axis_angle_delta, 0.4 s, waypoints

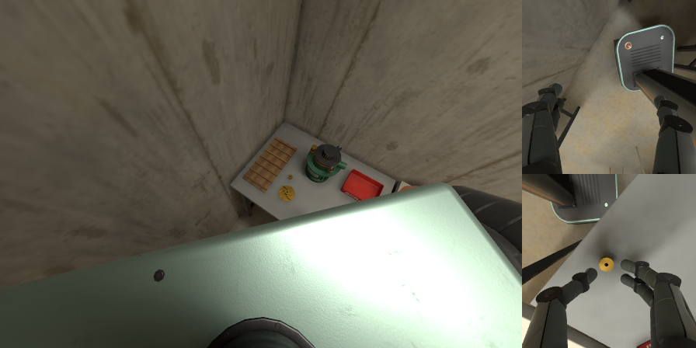R 147 -314 48, 0 -1 -100, 100 -4 0, 33, tips 0 -26 145, 12 24 146, -12 24 146. L 68 275 53, 0 0 -100, -27 -96 0, 126, tips 0 75 146, 12 -74 147, -12 -74 147. Base. Camera 108 -14 867, 43 -10 -90, -23 -97 0

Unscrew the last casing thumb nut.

right position: 6.8 -1.1 6.4; rotation: 0.00 0.00 -1.00 36.3; gripper: 3.3; thumb: 0.0 0.0 0.0; index: 0.0 0.1 0.0; middle: 0.0 0.0 0.0
left position: 0.0 0.0 0.0; rotation: 0.45 0.89 -0.02 0.1; thumb: 0.0 0.0 0.0; index: 0.0 0.0 0.0; middle: 0.0 0.0 0.0
base: 0.0 0.0 0.0
